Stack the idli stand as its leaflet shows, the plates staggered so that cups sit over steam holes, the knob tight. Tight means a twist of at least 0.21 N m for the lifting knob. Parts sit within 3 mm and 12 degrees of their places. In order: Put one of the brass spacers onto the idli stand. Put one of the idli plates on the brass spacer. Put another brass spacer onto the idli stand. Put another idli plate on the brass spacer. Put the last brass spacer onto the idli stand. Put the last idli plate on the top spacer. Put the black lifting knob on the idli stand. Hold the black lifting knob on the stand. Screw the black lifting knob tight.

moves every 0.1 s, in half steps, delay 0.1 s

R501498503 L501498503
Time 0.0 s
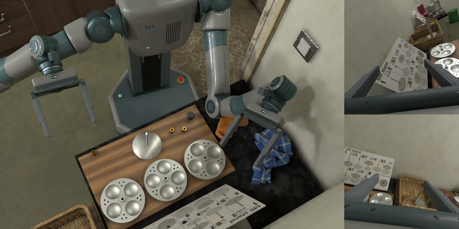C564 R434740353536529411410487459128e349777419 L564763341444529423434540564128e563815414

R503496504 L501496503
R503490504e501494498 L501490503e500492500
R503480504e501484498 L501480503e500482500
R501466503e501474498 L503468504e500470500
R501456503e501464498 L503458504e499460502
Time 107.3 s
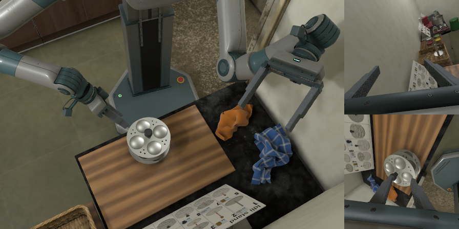C564 R465785381560579486456546577052e349722427 L564690342443529423434540564128e563742414

hold
hold
hold
hold
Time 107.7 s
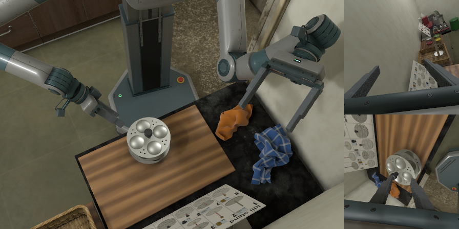C564 R464785381563577486458549576052e347718428 L564690341444529423434539564128e564743414

hold
hold
hold
hold
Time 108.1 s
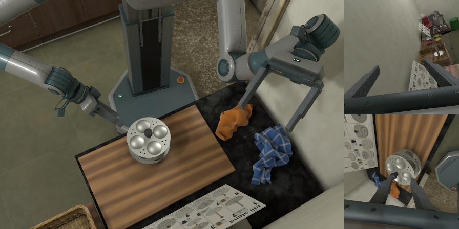C564 R464785381563577486458549576052e347718428 L564690341444529423434540564128e563743414

hold
hold
hold
hold
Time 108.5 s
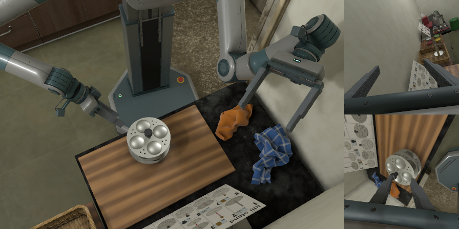C564 R464785381563577486458549577052e347718428 L564690341444529423434540564128e563743414

hold
hold
hold
hold
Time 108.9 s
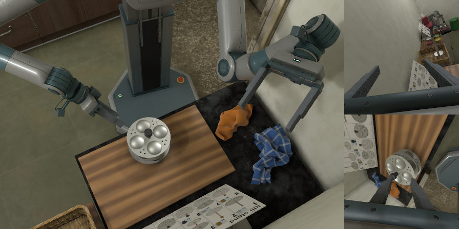C564 R464785381563577486458549577052e347718428 L564690341444529423434540564128e563743414

done
